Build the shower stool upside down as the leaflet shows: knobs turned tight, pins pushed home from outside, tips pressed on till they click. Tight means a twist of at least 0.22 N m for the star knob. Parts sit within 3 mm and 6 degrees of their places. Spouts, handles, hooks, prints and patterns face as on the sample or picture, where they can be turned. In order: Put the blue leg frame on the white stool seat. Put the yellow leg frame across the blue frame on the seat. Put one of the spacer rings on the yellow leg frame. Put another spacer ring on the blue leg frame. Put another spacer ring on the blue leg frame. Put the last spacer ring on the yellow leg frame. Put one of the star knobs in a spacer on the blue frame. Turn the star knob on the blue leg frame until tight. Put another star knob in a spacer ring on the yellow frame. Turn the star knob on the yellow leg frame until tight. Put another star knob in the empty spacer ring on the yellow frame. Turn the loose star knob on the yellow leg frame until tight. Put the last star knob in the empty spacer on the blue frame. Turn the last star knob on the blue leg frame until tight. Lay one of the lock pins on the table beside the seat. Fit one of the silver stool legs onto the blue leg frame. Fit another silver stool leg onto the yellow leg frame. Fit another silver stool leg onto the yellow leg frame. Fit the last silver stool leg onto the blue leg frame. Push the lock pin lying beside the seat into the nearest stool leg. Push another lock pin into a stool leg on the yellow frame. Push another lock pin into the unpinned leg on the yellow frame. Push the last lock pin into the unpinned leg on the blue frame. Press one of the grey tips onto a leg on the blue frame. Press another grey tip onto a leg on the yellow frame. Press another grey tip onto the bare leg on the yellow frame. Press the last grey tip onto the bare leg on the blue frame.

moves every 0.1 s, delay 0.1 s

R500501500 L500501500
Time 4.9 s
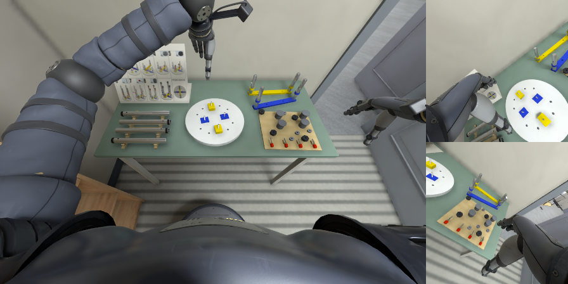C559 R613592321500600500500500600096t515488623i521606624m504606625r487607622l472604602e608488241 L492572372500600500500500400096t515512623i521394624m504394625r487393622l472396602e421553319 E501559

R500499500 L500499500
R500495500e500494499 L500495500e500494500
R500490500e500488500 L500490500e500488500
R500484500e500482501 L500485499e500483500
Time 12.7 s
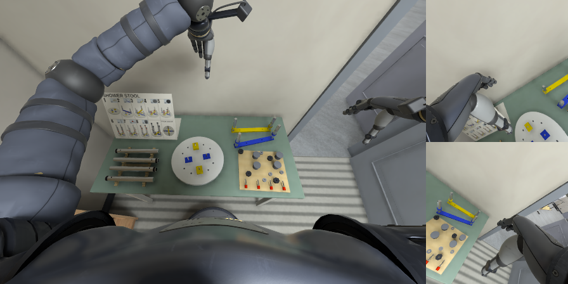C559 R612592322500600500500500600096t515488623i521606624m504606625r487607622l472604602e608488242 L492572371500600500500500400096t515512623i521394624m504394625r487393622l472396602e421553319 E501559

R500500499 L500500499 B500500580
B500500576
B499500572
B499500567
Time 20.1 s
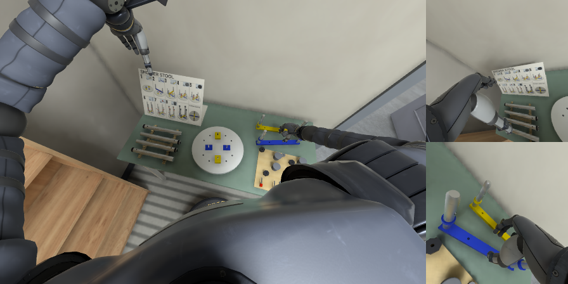C562 R601684359500600500497500600044t515517624i523576626m507576625r490540566l479539560e622581281 L443571361500600500535500406096t515512623i521394624m504394625r487393622l472396602e396552287 E480562

R501513499
R501526499
R500533498
R500533499501500500500
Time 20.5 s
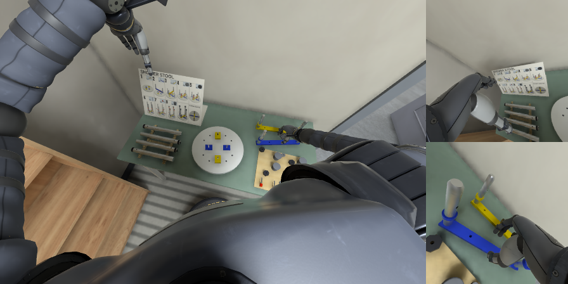C562 R601693359500600500497500600044t515517624i523576626m507576625r490540566l479539560e618588281 L443571361500600500535500406096t515512623i521394624m504394625r487393622l472396602e396552287 E480562

R500529499
R500522500
R500511501
R499505500
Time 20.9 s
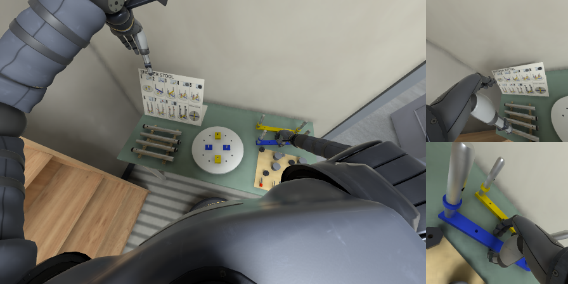C562 R601702358500600500497500600044t515517624i523576626m507576625r490540566l479539560e613596281 L443571361500600500535500406096t515512623i521394624m504394625r487393622l472396602e396552287 E480562

hold
hold
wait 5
R501502500
hold
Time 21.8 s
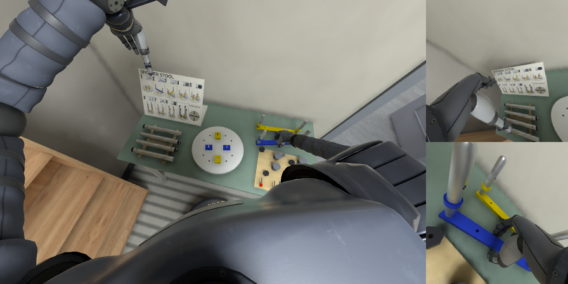C562 R601702358500600500497500600044t515517624i523576626m507576625r490540566l479539560e613596281 L443571361500600500535500406096t515512623i521394624m504394625r487393622l472396602e396552287 E480562

R500501500
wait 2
Rt500504501i500495500m500496501
Rt500505501i500494500
Rt500505500i500494500m500495500
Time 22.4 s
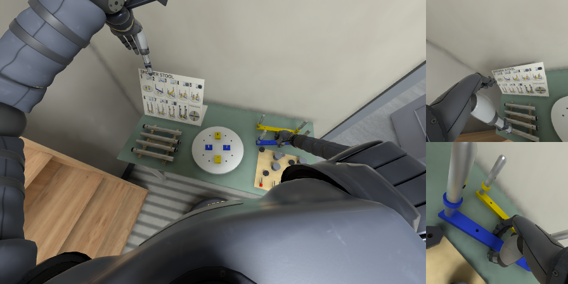C562 R601702359500600501497499600038t515520625i524572626m506573626r490540566l479539560e613596281 L443571361500600500535500406096t515512623i521394624m504394625r487393622l472396602e396552287 E480562

Rt500506500i500494500m500494500
Rt500506500i500494500m500494500
Rt500505500i500494500m500495500
Rt500501500i500500499m500494500
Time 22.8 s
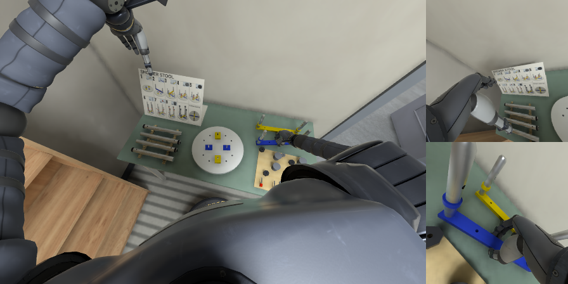C562 R601702359500600500497500600027t515525625i524567626m507567626r490540566l479539560e613596281 L443571361500600500535500406096t515512623i521394624m504394625r487393622l472396602e396552287 E480562

Rt501511497i499494498m500495498r500500499l500500499
Rt502522493i499489497m499491496r500500497l500500497
Rt503531489i498485496m499488494l501500497
Rr500500497
R500501500i498485495m499487494r500500497l501501497
hold
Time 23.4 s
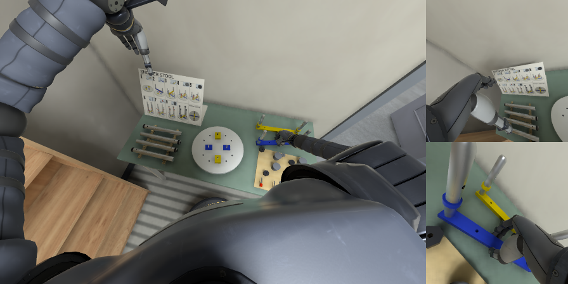C562 R601702358500600501497499600024t515527624i523566625m506566625r490540563l479539557e613596281 L443571361500600500535500406096t515512623i521394624m504394625r487393622l472396602e396552287 E480562

Rr500500497
Rr500500497l500500498
R500499500
R499488500r500501497l500500498
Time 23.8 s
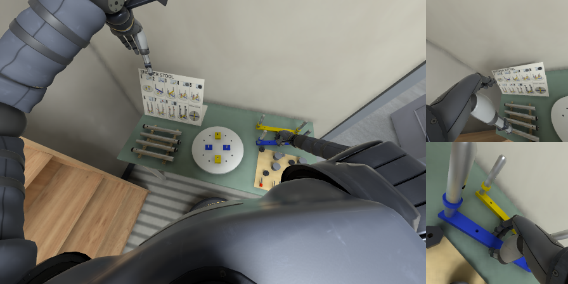C562 R601702358500600500497500600024t515526624i524566625m506566625r491540559l479540554e613596281 L443571361500600500535500406096t515512623i521394624m504394625r487393622l472396602e396552287 E480562

R497475500
R487468499
R473468496m500487495r499501499l500501499
R460476495500501500500
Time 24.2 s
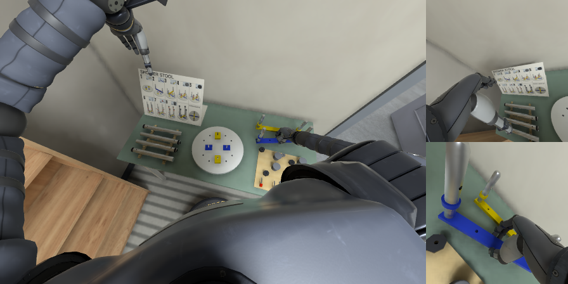C562 R595690357500600501497499600024t515526624i524566625m506566625r490541557l479541552e618589278 L443571361500600500535500406096t515512623i521394624m504394625r487393622l472396602e396552287 E480562

R451486494
R447492494r500501499l500501499e491515497
R447492494e489516499
R446491494e486520500
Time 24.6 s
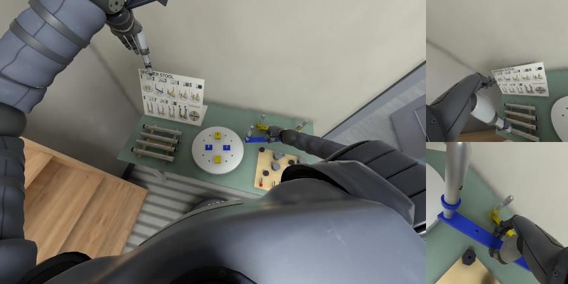C562 R577686355500600501498499600024t515527624i524566625m506566625r490542556l478542551e617593276 L443571361500600500535500406096t515512623i521394624m504394625r487393622l472396602e396552287 E480562

R446492493499501501500e483523500
R447491494e481524501
R447492493e478525502
R447492493e474526503
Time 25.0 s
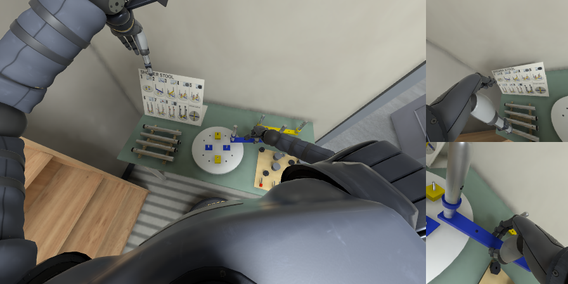C562 R551682352500600500499500600024t515527624i524566625m506566625r490542556l478542551e607605276 L443571361500600500535500406096t515512623i521394624m504394625r487393622l472396602e396552287 E480562

R447491494e471526504
R447491494500501500500e468525505
R446492493e465524506
R446492493e463523506
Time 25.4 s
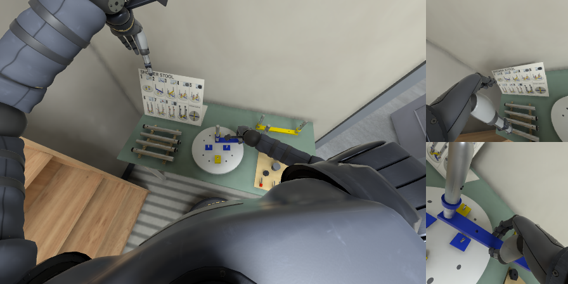C562 R528678349500600500500500600024t515527624i524566625m506566625r490542556l478542551e593616277 L443571361500600500535500406096t515512623i521394624m504394625r487393622l472396602e396552287 E480562

R447492493e461521506
R449497494e460519506
R454503494e461515505
R470512496500501500500e473510502
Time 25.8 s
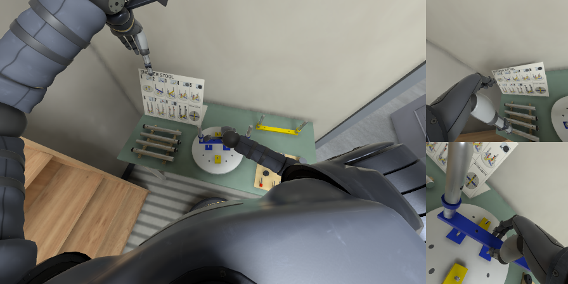C562 R507677346500600500500500600024t515527624i524566625m506566625r490542556l478542551e577624279 L443571361500600500535500406096t515512623i521394624m504394625r487393622l472396602e396552287 E480562

R487518498
R498514499
hold
R501501500
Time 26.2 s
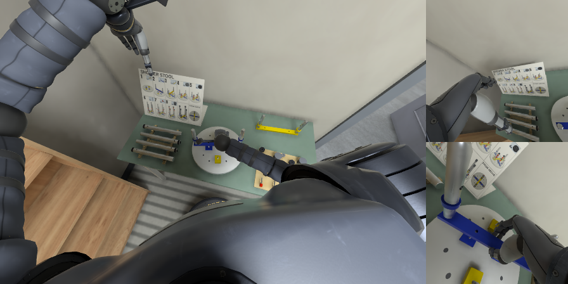C562 R503682346500600500501500600024t515527624i524566625m506566625r490542556l478542551e573626279 L443571361500600500535500406096t515512623i521394624m504394625r487393622l472396602e396552287 E480562

hold
hold
hold
hold
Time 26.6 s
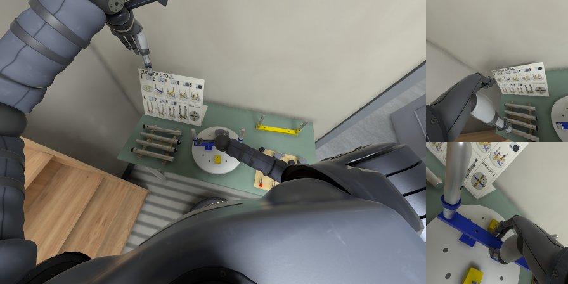C562 R504682346500600500501500600024t515527624i524566625m506566625r490542556l478542551e573626279 L444571361500600500535500406096t515512623i521394624m504394625r487393622l472396602e396552287 E480562

hold
R500502499
R500504499
R500506499501500501500
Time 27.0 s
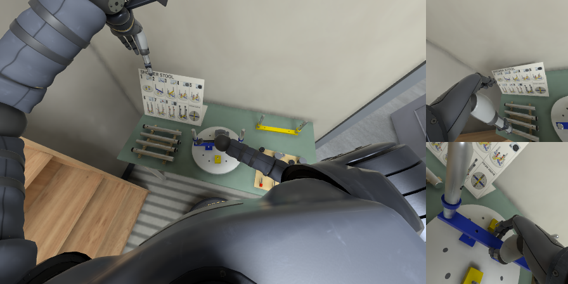C562 R504683346500600500501500600024t515527624i524566625m506566625r490542556l478542551e573626279 L443571361500600500535500406096t515512623i521394624m504394625r487393622l472396602e396552287 E480562

R500506500
R501506499
R500505499
R500506499
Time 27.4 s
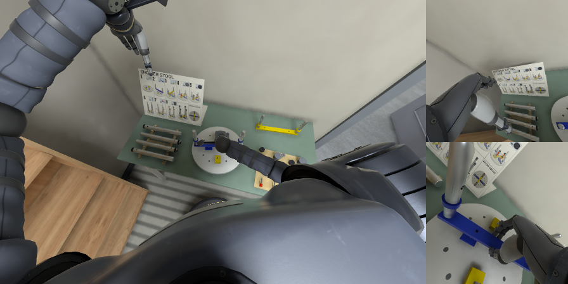C562 R504685345499600501501500600024t515527624i524566625m506566625r490542556l478542551e573626278 L443571361500600500535500406096t515512623i521394624m504394625r487393622l472396602e396552287 E480562

R500506500501500500500
R500506500
R500505500
R501506500
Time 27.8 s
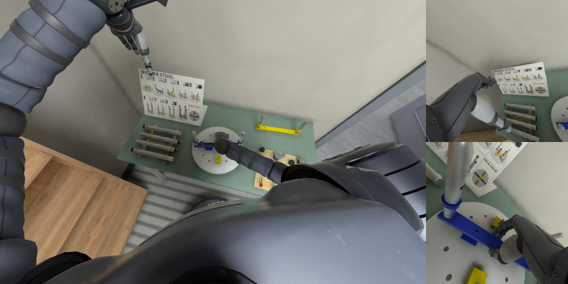C562 R504688346499600501501499600024t515527624i524566625m506566625r490542556l478542551e572627277 L443571361500600500535500406096t515512623i521394624m504394625r487393622l472396602e396552287 E480562

R501506500
R500506499
R499505499
R500506499
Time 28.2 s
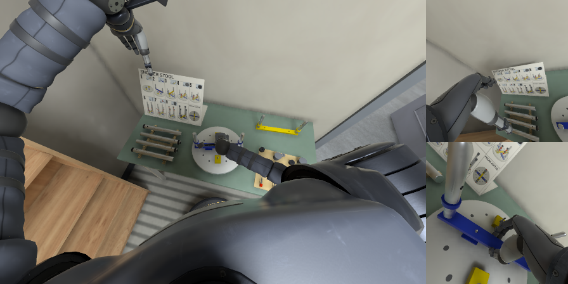C562 R504690345499600501501499600024t515527624i524566625m506566625r490542556l478542551e571627277 L443571361500600500535500406096t515512623i521394624m504394625r487393622l472396602e396552287 E480562

R500506500
R500506500
R499505500
R500503500
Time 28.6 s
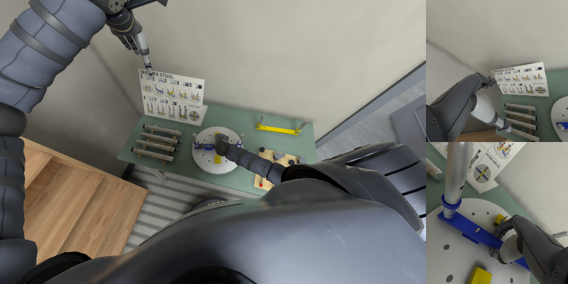C562 R504693345499600501501499600024t515527624i524566625m506566625r490542556l478542551e571627277 L443571361500600500535500406096t515512623i521394624m504394625r487393622l472396602e396552287 E480562

R500501500
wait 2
Rt501518495i499491498m500492497
Rt500503500i500498500m500498500
Rt500499500i500501500m500501500
Rt500498500i500502500m500502500
Rt500497499i500504499m500504499
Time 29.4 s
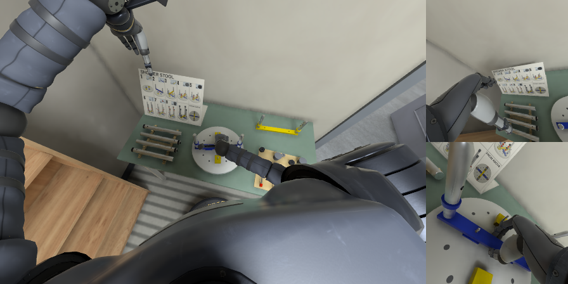C562 R504693346499600501501499600028t515524625i524567626m506567626r490542556l478542551e571627277 L443571361500600500535500406096t515512623i521394624m504394625r487393622l472396602e396552287 E480562

Rt500495500i500506500m500506500r500499502l500499501
Rt500492500i500508500m500508500r500497503l500500503
R500500499t500495500r500499506l500499504
R500488499r500499504l501498506
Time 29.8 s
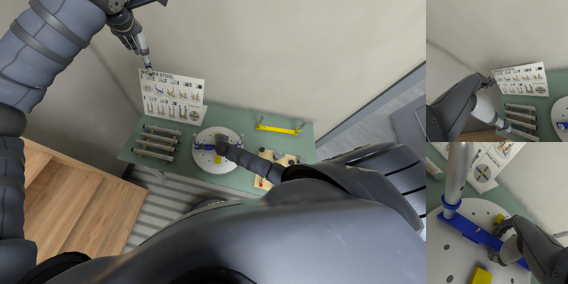C562 R504693346499600501501499600043t515517625i524575626m506575626r490540559l478542554e571627277 L443571361500600500535500406096t515512623i521394624m504394625r487393622l472396602e396552287 E480562

R500474500r500500503
R503460501r500500502l500499502e513494507
R507451503r500500502l500500502e517492510
R517450506r500500502e521489510
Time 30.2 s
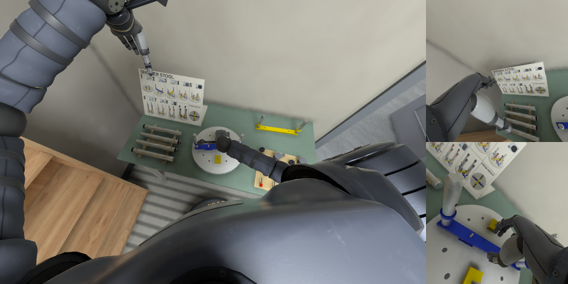C562 R505677346499600502501498600044t515517624i524576626m506576626r490540563l478540558e576625279 L443571361500600500535500406096t515512623i521394624m504394625r487393622l472396602e396552287 E480562

R527455510500501500500r500500502e526487509
R536461513501501500500r500500502l501499501
R541466515
R545470516501501499500
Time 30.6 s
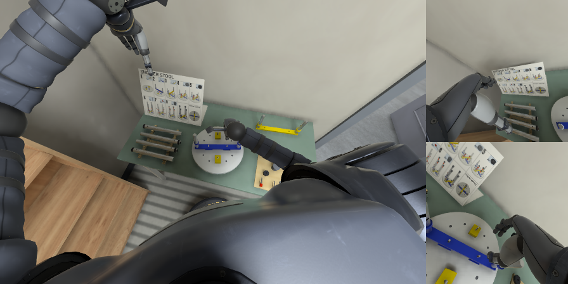C562 R517661350499600503502497600044t515517624i524576626m506576626r490540565l479539560e584620282 L443571361500600500535500406096t515512623i521394624m504394625r487393622l472396602e396552287 E480562

R546473517
R548478518501502500500
R550483518e537467500
R551490518500502500500e535466499
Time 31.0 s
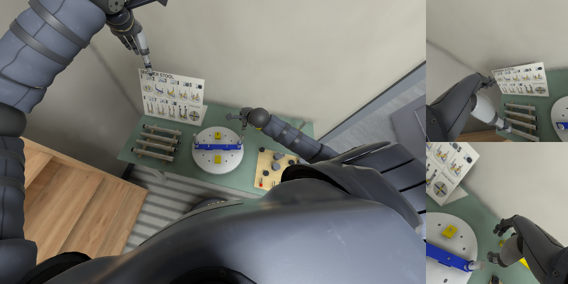C562 R537650358499600504504496600044t515517624i524576626m506576626r490540566l479539560e599610283 L443571361500600500535500406096t515512623i521394624m504394625r487393622l472396602e396552287 E480562

R553496519500502499500
R552505519500502500500
R551512519500503500500
R550520518500503500500
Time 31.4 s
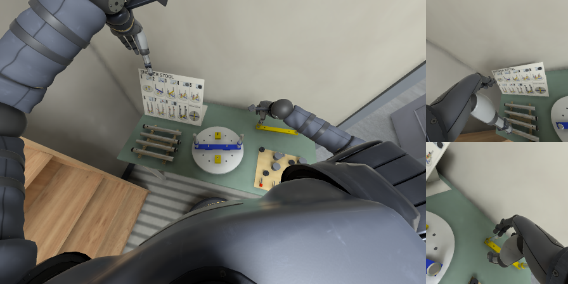C562 R559649366499600504507497600044t515517624i524576626m506576626r490540566l479539560e613596281 L443571361500600500535500406096t515512623i521394624m504394625r487393622l472396602e396552287 E480562

R548526517500503499500
R545531516499503499500
R543534516499503500500
R541537515499503500500
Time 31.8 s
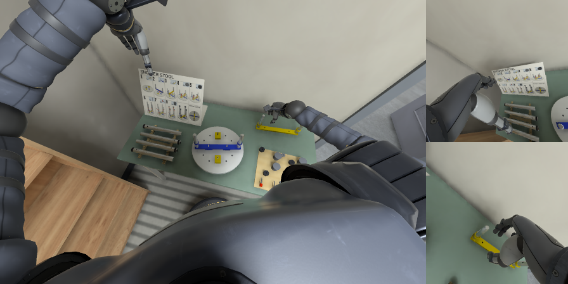C562 R581662375500600502512498599044t515517624i524576626m506576626r490540566l479539560e615593281 L443571361500600500535500406096t515512623i521394624m504394625r487393622l472396602e396552287 E480562

R539539514499502500500
R537539514499502500500
R535538513499503500500
R529532510
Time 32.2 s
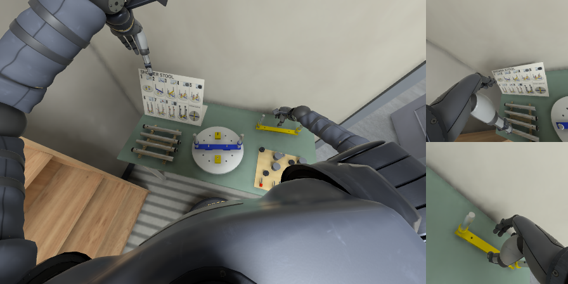C562 R598678381499600500515500599044t515517624i524576626m506576626r490540566l479539560e610597285 L443571361500600500535500406096t515512623i521394624m504394625r487393622l472396602e396552287 E480562

R521523507500502499500
R512513504
hold
hold
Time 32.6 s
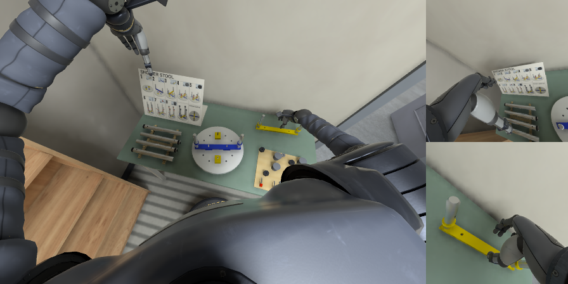C562 R604685383500600500517500599044t515517624i524576626m506576626r490540566l479539560e607600288 L443571361500600500535500406096t515512623i521394624m504394625r487393622l472396602e396552287 E480562

hold
hold
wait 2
R500513500
R501525499
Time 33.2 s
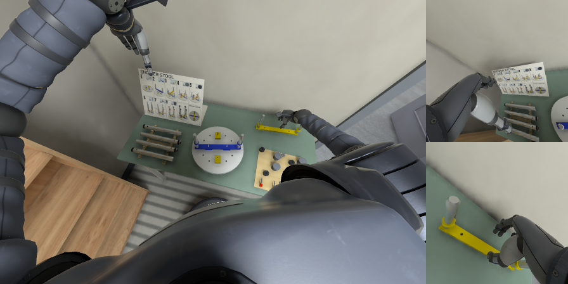C562 R603684383500600500517500599044t515517624i524576626m506576626r490540566l479539560e607600288 L443571361500600500535500406096t515512623i521394624m504394625r487393622l472396602e396552287 E480562

R501533499
R501534500
R500530500
R500521500
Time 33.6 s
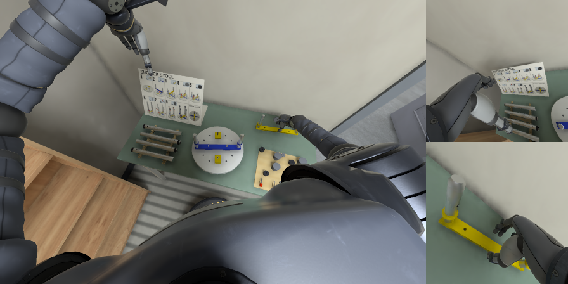C562 R604698383500600500517500599044t515517624i524576626m506576626r490540566l479539560e598606293 L443571361500600500535500406096t515512623i521394624m504394625r487393622l472396602e396552287 E480562

R500511500
hold
hold
hold
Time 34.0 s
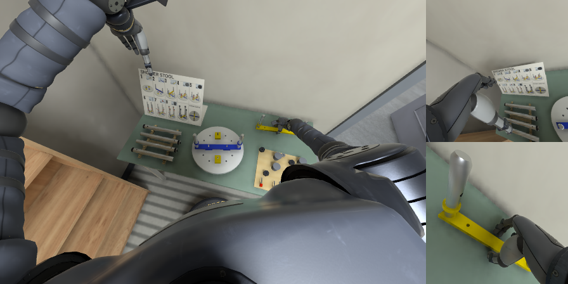C562 R604702383500600500517500599044t515517624i524576626m506576626r490540566l479539560e596607295 L443571361500600500535500406096t515512623i521394624m504394625r487393622l472396602e396552287 E480562

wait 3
Rt500505500i500495500m500494500
hold
Rt500505500i500495500m500494500
Rt500504500i500494500m500494500
